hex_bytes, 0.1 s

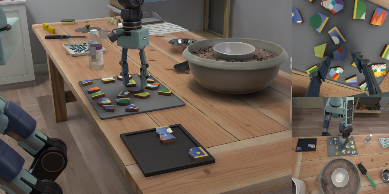R -53 463 1343, 1 100 0, -82 0 57, 64. Base. Camera 510, -1 37 93, 100 3 0

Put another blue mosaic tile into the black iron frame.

7FC7FE831800800800898800800800
